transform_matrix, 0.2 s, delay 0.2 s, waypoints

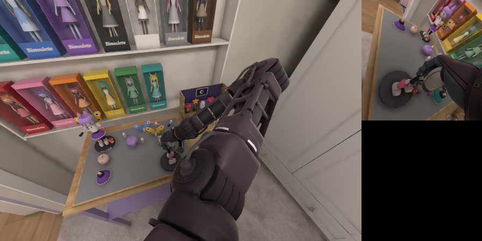R 261 -386 917, -1 0 -100, 100 0 -1, 11, tips 13 27 104, 20 51 105, 5 50 105, -9 36 47, -19 35 43. Base. Head -68 43. Camera 80 -112 1422, 28 -66 -70, -93 -38 -1
matrix: -0.004 1.000 -0.007 0.261 1.000 0.004 -0.003 -0.386 -0.003 -0.007 -1.000 0.917; gripper: 0.011; thumb: 0.013 0.027 0.104; index: 0.020 0.051 0.105; middle: 0.005 0.050 0.105; ring: -0.009 0.036 0.047; little: -0.019 0.035 0.043
base: 0.000 0.000 0.000
head: -1.184 0.756

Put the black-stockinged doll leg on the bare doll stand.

matrix: 0.010 1.000 -0.004 0.261 1.000 -0.010 -0.002 -0.386 -0.002 -0.004 -1.000 0.903; gripper: 0.000; thumb: 0.014 0.040 0.100; index: 0.019 0.046 0.103; middle: 0.005 0.043 0.102; ring: -0.009 0.037 0.047; little: -0.018 0.035 0.043
base: 0.000 0.001 0.000
